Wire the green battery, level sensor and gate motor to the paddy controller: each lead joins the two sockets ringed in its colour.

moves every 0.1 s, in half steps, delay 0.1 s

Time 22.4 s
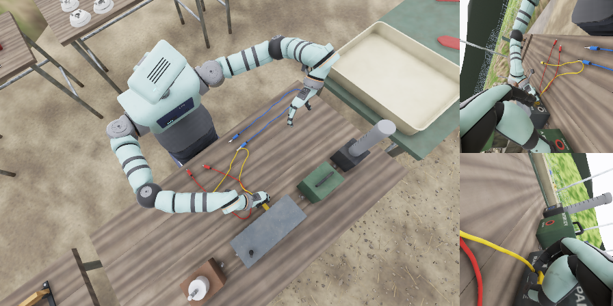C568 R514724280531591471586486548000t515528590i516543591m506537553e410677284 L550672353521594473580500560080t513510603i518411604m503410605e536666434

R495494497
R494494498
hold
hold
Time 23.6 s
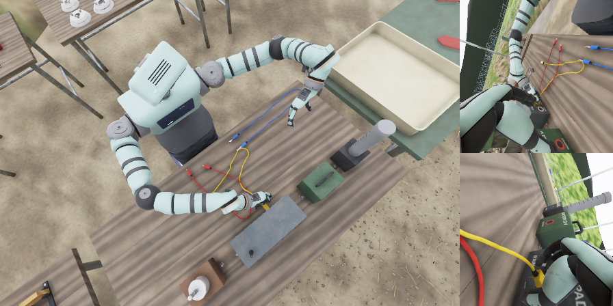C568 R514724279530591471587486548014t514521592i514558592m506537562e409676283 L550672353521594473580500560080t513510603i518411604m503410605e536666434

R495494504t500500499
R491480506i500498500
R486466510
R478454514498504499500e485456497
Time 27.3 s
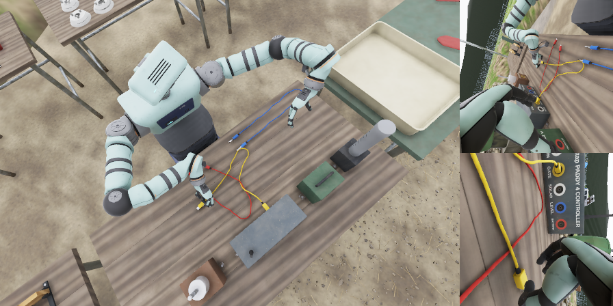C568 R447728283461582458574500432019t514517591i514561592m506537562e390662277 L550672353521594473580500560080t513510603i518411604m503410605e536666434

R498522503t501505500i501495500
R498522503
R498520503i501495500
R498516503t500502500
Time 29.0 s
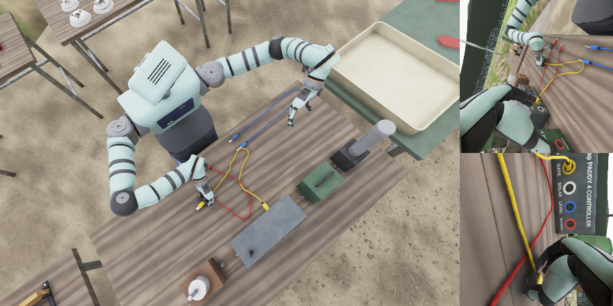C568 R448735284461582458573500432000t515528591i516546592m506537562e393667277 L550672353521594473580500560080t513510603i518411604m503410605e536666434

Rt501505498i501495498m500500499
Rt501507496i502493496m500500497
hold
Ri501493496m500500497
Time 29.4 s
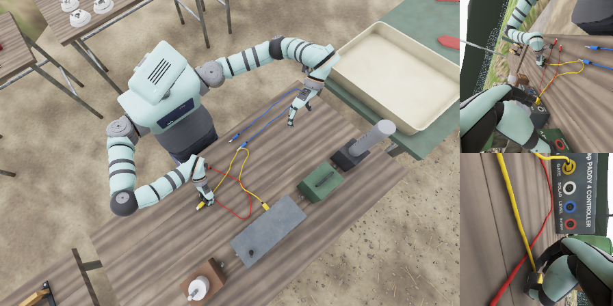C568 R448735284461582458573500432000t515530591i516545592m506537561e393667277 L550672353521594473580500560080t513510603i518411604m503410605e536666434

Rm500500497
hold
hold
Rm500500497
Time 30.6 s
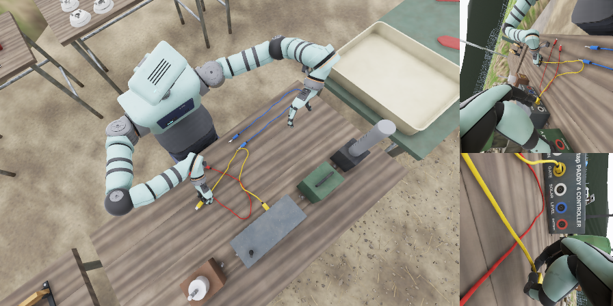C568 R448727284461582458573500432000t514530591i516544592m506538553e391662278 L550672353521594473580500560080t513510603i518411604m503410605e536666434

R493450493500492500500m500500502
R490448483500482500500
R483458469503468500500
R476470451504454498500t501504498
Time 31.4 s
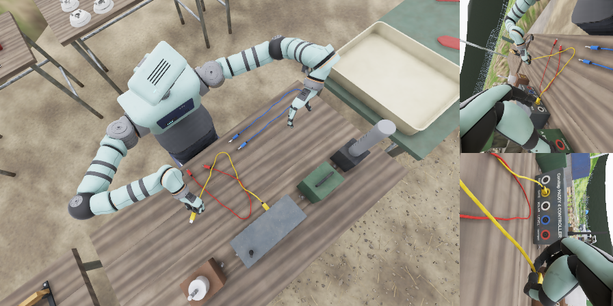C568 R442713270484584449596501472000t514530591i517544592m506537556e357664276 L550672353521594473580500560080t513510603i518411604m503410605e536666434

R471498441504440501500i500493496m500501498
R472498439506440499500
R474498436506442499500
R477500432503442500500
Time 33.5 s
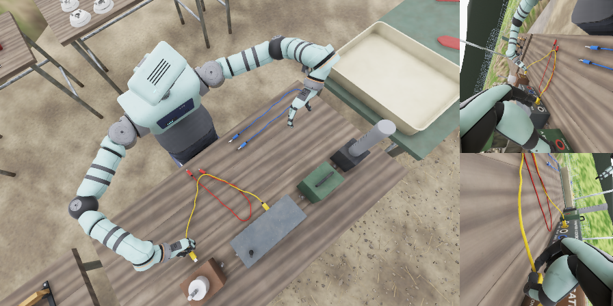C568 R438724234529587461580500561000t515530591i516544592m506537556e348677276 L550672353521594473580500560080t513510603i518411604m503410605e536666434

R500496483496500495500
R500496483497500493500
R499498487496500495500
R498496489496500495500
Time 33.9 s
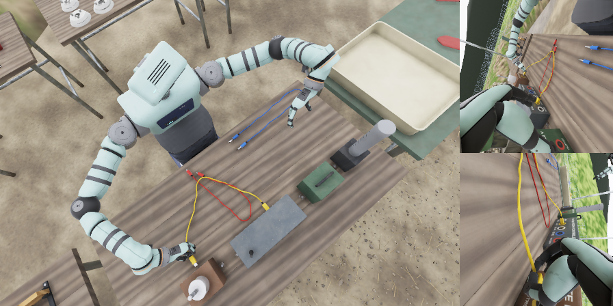C568 R438724230533585459580498561000t515530591i516544592m506537556e348679276 L550672353521594473580500560080t513510603i518411604m503410605e536666434

hold
hold
hold
hold
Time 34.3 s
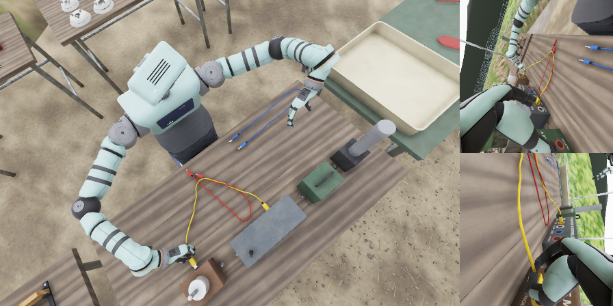C568 R438724229535584458579498561000t515530591i516544592m506537556e349679276 L550672353521594473580500560080t513510603i518411604m503410605e536666434

R501498498
R502498497499500502500
R503496495
R503496495e519498494
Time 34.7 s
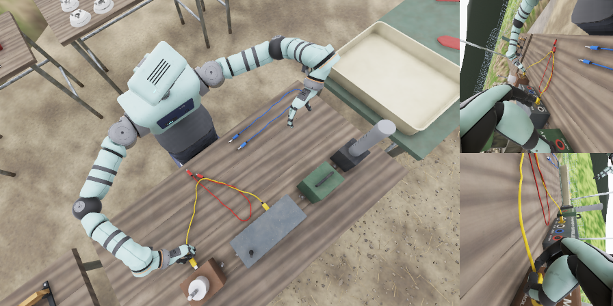C568 R439724228534584458579498561000t515530591i516544592m506537556e349680275 L550672353521594473580500560080t513510603i518411604m503410605e536666434

R502496497
R502496497
R501498498
hold
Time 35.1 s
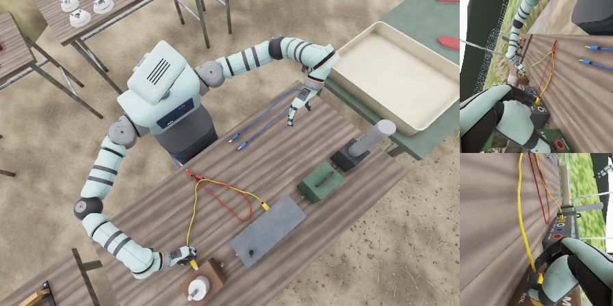C568 R439724227534584458579498561000t515530590i516544592m506537556e351679275 L549672353521594473580500560080t513510603i518411604m503410605e536666434

Rt500505498i500496498
Ri500495498m500500499
Rt500507498i500494497m500500498
R502498497t500507497i501493496
R504498491t501507497m500500498
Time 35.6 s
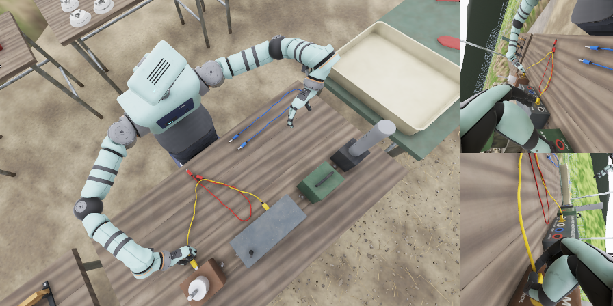C568 R440724227534584458579499561000t515530590i516544592m506538555e351679275 L549672353521594473580500560080t513510603i518411604m503410605e536666434

R505496489
R507498490
R508498489
R508498486
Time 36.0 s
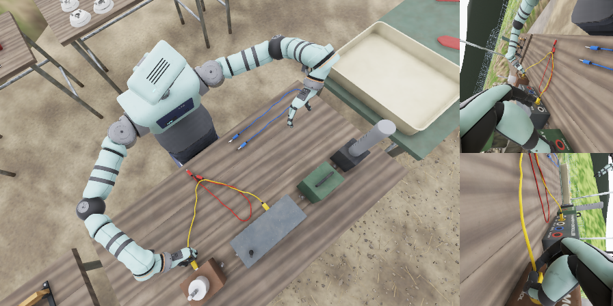C568 R441724225534584458579499561000t516530590i516544591m506537553e353680274 L549672353521594473580500560080t513510603i518411604m503410605e536666434

R508498486500500500500
R510498482
R512498479
R511496481
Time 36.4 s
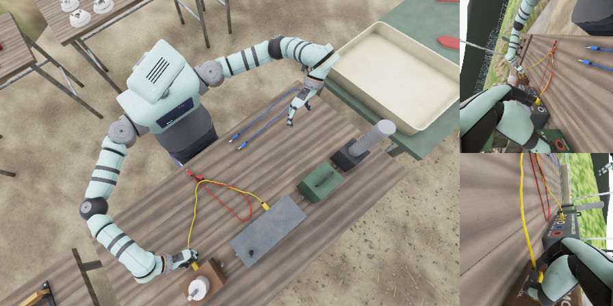C568 R441725224534584458579499561000t516530589i516544591m506537553e356681274 L549672353521594473580500560080t513510603i518411604m503410605e536666434

hold
hold
R506494487
R503494492
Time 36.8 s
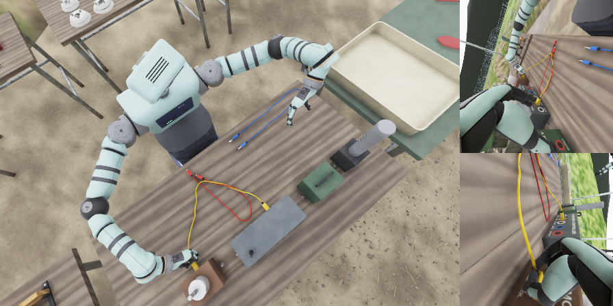C568 R442725224534584458579499561000t517530589i516544591m506537553e357681274 L549671353521594472580500560080t513510603i518411604m503410605e536666434

R501494496
R500494500
R499494502
hold
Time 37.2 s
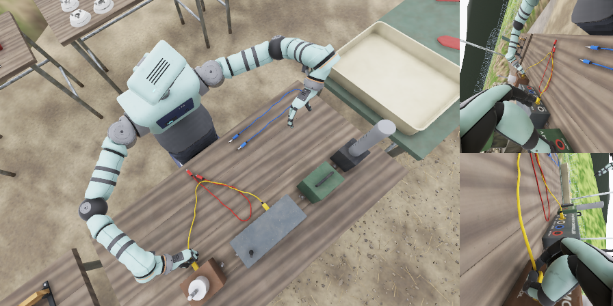C568 R441725224534584458579499561000t516530590i516544591m506537553e355681274 L550672353521594473580500560080t513510603i518411604m503410605e536666434

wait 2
Rt499503499i500498498m500500502
Rt498496502i499507500m500499506
Rt498491502i498512500m499499507
R499496502t498490502i498513500m500500504
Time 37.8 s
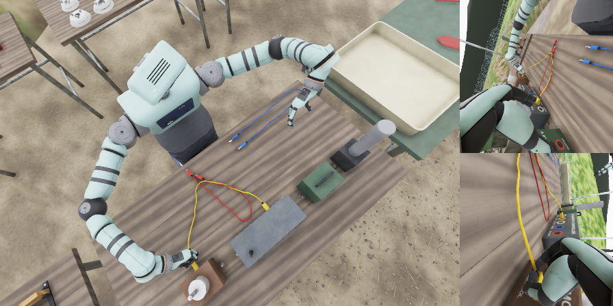C568 R441724224534584458579499561000t516530590i516546591m506537555e355681274 L550672353521594473580500560080t513510603i518411604m503410605e536666434

Rt498490501i498511500m500500502
Rt498494499i499505500m500500503
Rt500499499i500501500
R498494503t500501499i500498500
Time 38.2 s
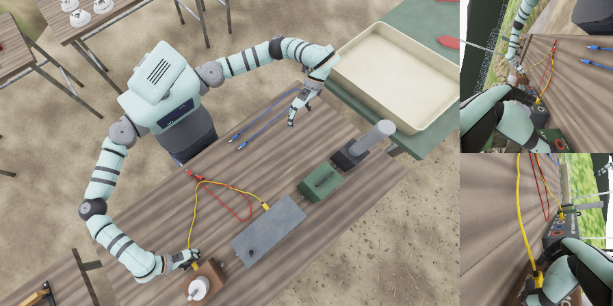C568 R441724224534584458579499561016t514519591i514559591m506536560e355680274 L550672353521594473580500560080t513510603i518411604m503410605e536666434

R494480508
R489464516500502500500t500501500i500499500
R485452521500512500500
R484448526500526500500
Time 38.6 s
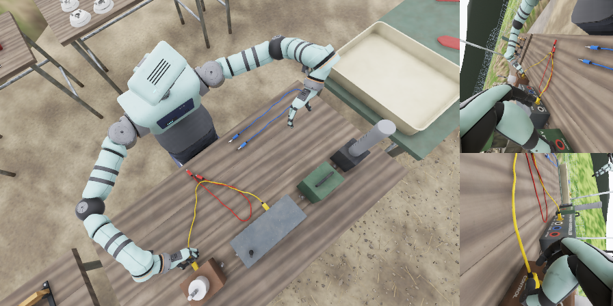C568 R440721225533584457580499560014t514520591i514558591m505536562e352678275 L550672353521594473580500560080t513510603i518411604m503410605e536666434

R489456526499542502500e466446518
R493464524499554502500i500501500
R496470524500560500500
R497474522500560500500t500499500
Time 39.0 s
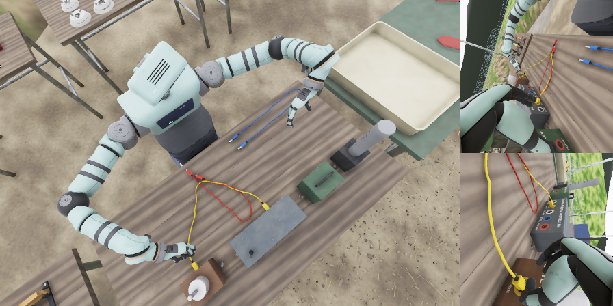C568 R437712230518584449594500534014t514521591i514558591m505536562e344667278 L549672353521594473580500560080t513510603i518411604m503410605e536666434

R496476519500562500500
R496478517498562499500i500501500
R500478514498562499500
R500478514498564499500t500499500
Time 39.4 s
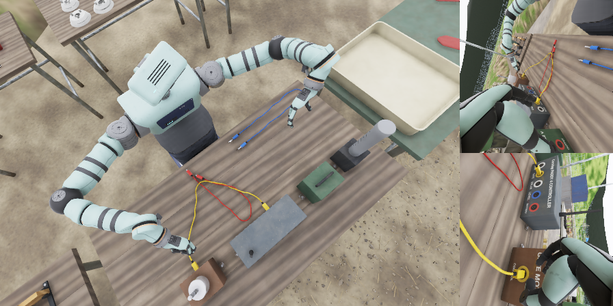C568 R436707234493583445599500487015t514520591i514559591m505536562e345661280 L550672353521594473580500560080t513510603i518411604m503410605e536666434

R498480513498564499500
R498482513500562500500
R498482513499562502500
R498482513499564502500t500499500i500501500
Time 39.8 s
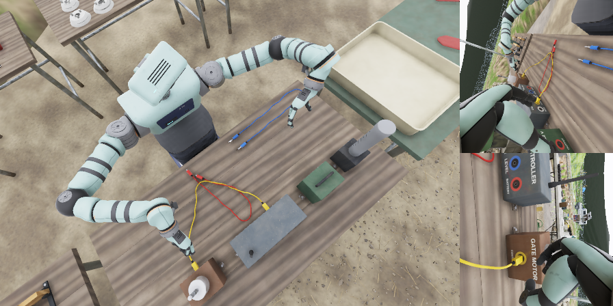C568 R435703237469583454582499443016t514519591i514559591m505536562e355658278 L550672353521594473580500560080t513510603i518411604m503410605e536666434

R497482515502564501500e579470502
R497482515502564501500
R495482514499562502500
R496484512500562503500t500499500
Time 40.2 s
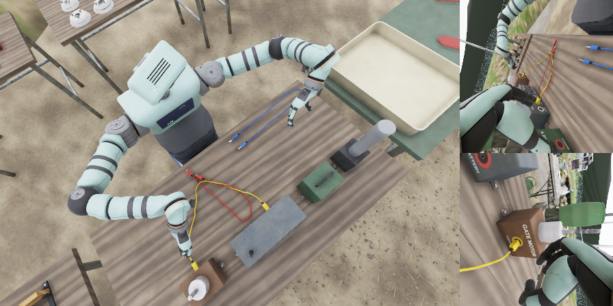C568 R434699241450583474546499411017t514519591i514560591m505536562e370651278 L550672353521594473580500560080t513510603i518411604m503410605e536666434

R495482511502562501500
R494482513500562500500i500501500
R494482513500562500500
R492482511500560500500
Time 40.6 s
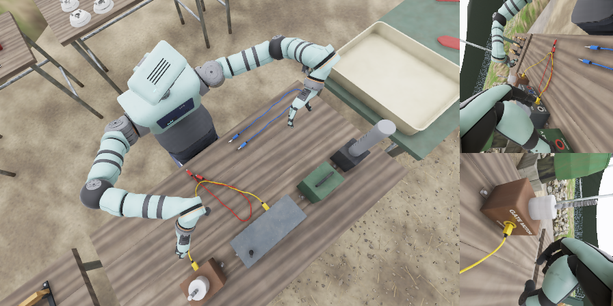C568 R433696244443582500500500400018t514518591i514560592m505536562e385644283 L550672353521594473580500560080t513510603i518411604m503410605e536666434

R492484511500556500500
R493486510502550501500
R495488507500536500500
R494490505500522500500
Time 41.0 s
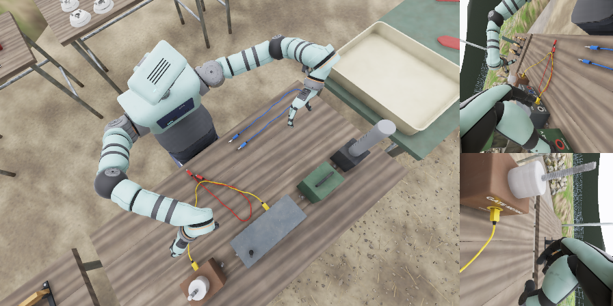C568 R432693247448582524458500409018t514518591i514561592m505536562e398640289 L550672353521594473580500560080t513510603i518411604m503410605e536666434

R493494503500512500500
R496498502
hold
hold
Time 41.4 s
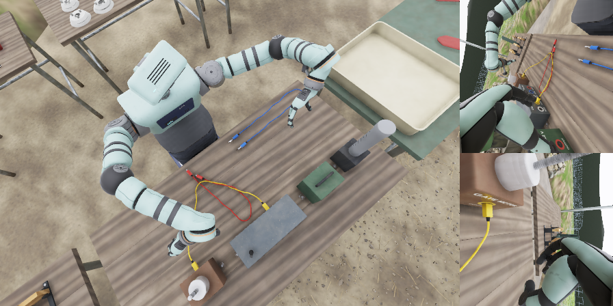C568 R432692247451582530448500415018t514518591i514561592m505536562e401640291 L550672353521594473580500560080t513510603i518411604m503410605e536666434

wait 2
R494498501
hold
R494498501
hold
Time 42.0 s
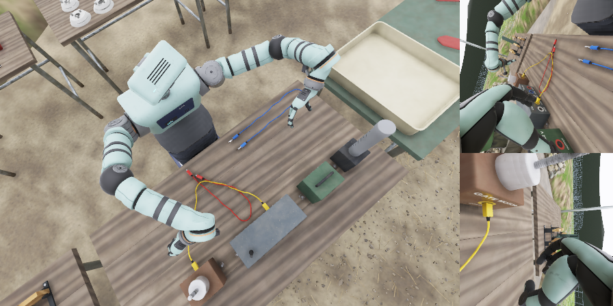C568 R432692247451582530448500415018t514518591i514561592m505536562e401640291 L550672353521594473580500560080t513510603i518411604m503410605e536666434

hold
hold
B497505497
B492514493
B487523488
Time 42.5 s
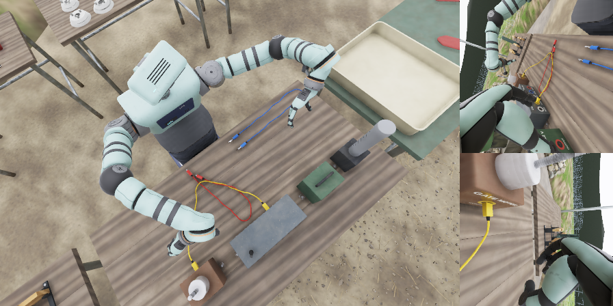C568 R431693248451582530448500415018t514518591i514561592m505536562e400640291 L550672352521594473580500560080t513510603i518411604m503410605e536666435

B482531484
B477540480
B474546476
B472551474
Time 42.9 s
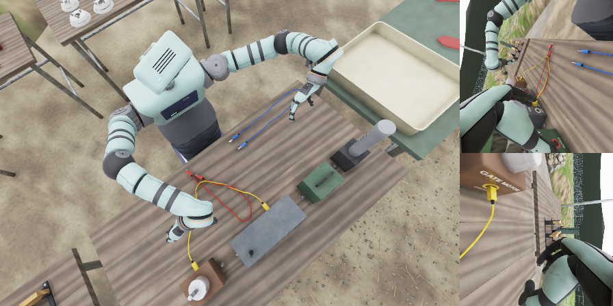C568 R429692261453582532444500417018t514518591i514561592m505536562e401639306 L553672360520594472583500556080t513510603i518411604m503410605e544666443

B470555472
B468556471
B468556471
B470554472
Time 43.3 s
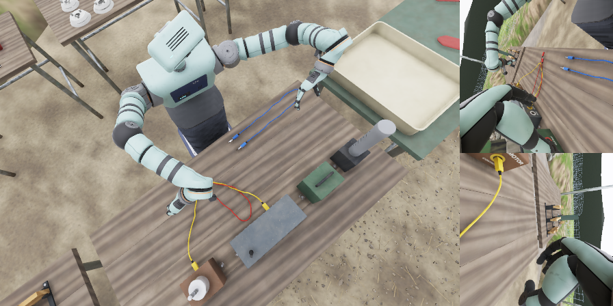C568 R428692280455582536438500422018t514518591i514561592m505536562e403640331 L559672370517594470587500550080t513510603i518411604m503410605e558666454

B472551474
B474546477
B477540480
B482532483
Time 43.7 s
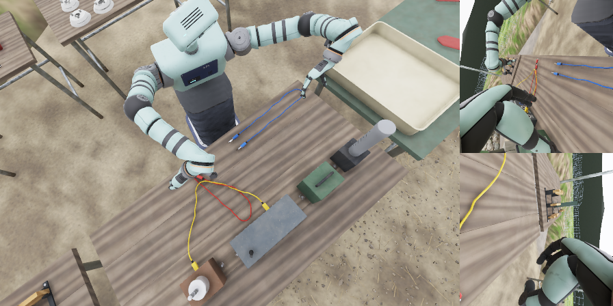C568 R429692306458582540431500428018t514518591i514561592m505536562e408640354 L568672383514594469591500542080t513510603i518411604m503410605e572666465

B487523488
B492514493
hold
hold
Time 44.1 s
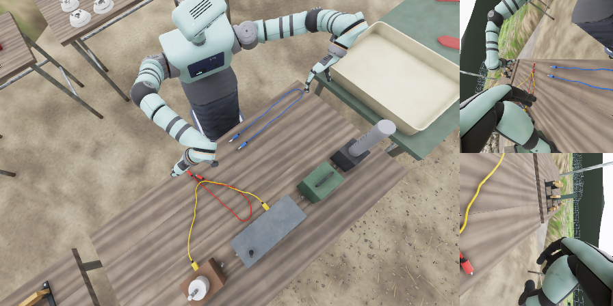C568 R430692316460582541428500431018t514518591i514561592m505536562e411640365 L572672388513594468592500538080t513510603i518411604m503410605e579666469

hold
hold
hold
hold
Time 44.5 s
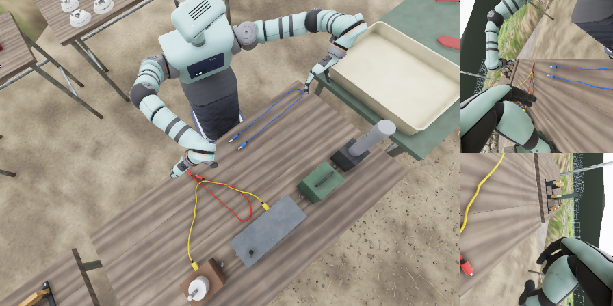C568 R430693315460582542428500431018t514518591i514561592m505536562e411640365 L571672387513594468593500538080t513510603i518411604m503410605e579666470

hold
hold
R497516500
R499536502
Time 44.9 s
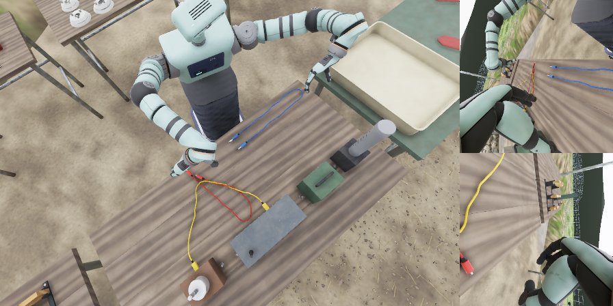C568 R430692316460582541428500431018t514518591i514561592m505536562e411640365 L571672387513594468592500538080t513510603i518411604m503410605e579666470

R500558503
R500576503
R500584500
R500582500
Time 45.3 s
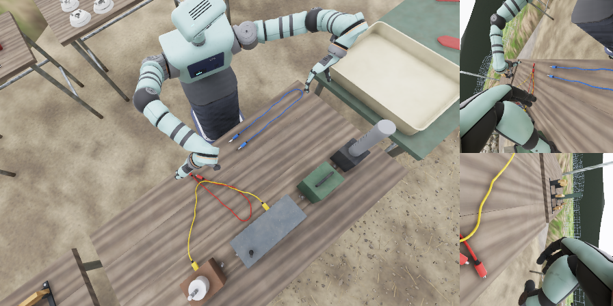C568 R431705316460582541428500431018t514518591i514561592m505536562e412646362 L571672387513594468593500538080t513510603i518411604m503410605e579666470

R499574502
R498564503
R496550502
R496534502
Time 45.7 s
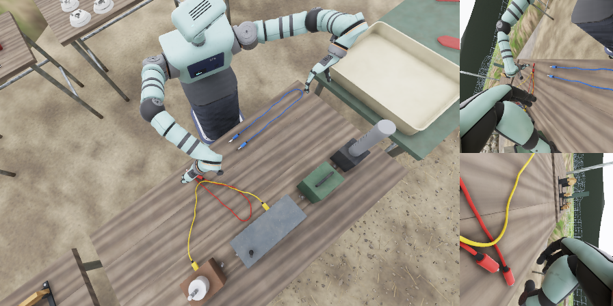C568 R431723316460582542428500431018t514518591i514561592m505536562e413655359 L571672387513594468593500538080t513510603i518411604m503410605e579666470

R498516503
Re499518494
R497496500
hold
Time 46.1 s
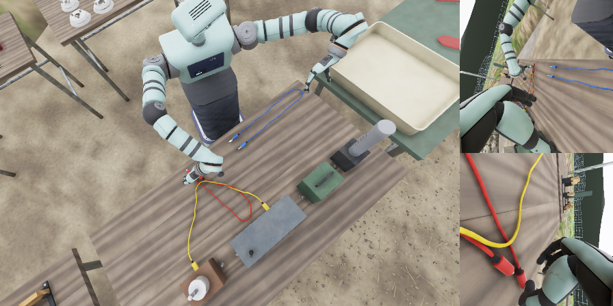C568 R431728316460582541428500431018t514518591i514561592m505536562e413659358 L571672387513594468593500538080t513510603i518411604m503410605e579666470

R496500502t500503500i500497500
R498510503t500501500i500499500
R498518503500500497500t500504499i500496499m500500499
R496520502t501504500i501496500m500500501
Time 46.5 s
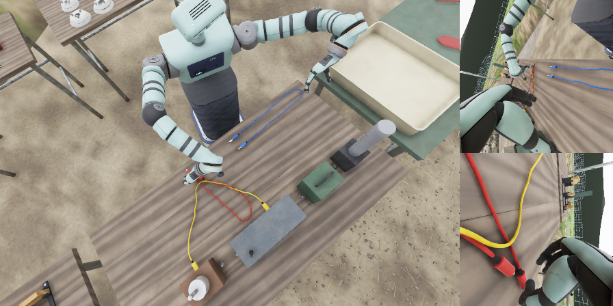C568 R431728316460582541428500431017t514519591i514560592m505536562e413660358 L571672387513594468593500538080t513510603i518411604m503410605e579666470

R496520502
R498518503m500500501
R497512500t500499500i500499500
R497504500t500501499i500497499m500500498
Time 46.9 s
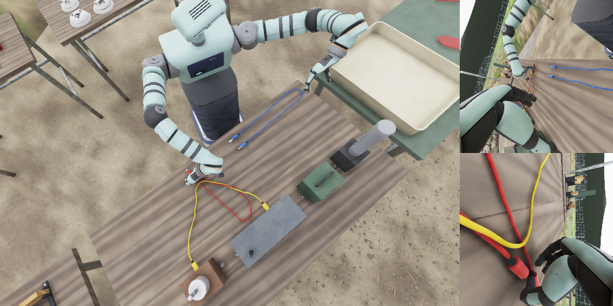C568 R431734316461582541428500431011t514522591i515556591m505536563e413663357 L571672387513594468593500538080t513510603i518411604m503410605e579666470

Rt500500499i499500500m500500499
R498498503t500501499i500498499
Rt500504499i500496499m500500498
Rt500501501i500498501m500500501
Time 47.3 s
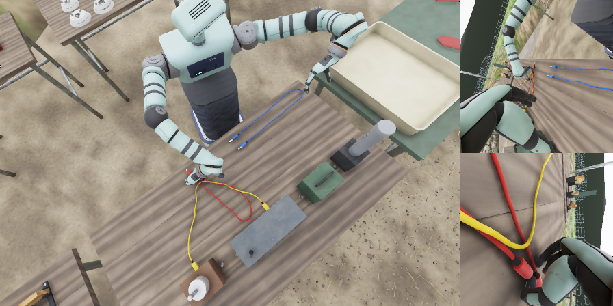C568 R431735316461582541428500431010t514523590i515555591m505536562e413663357 L571672387513594468593500538080t513510603i518411604m503410605e579666470

Rt500504501i500496501
Ri500496501
Rt500503500i500495500
Rt500503500i500495500
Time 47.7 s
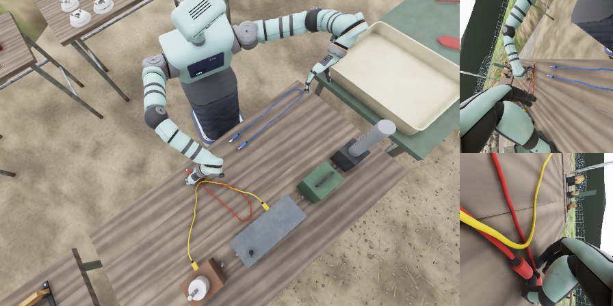C568 R431735316461582541428500431005t514526591i515551592m505536562e413663357 L571672387513594468593500538080t513510603i518411604m503410605e579666470

Ri500495500
Rt500503500i500495500
Rt500503500i501495500
Rt500500499i500499499
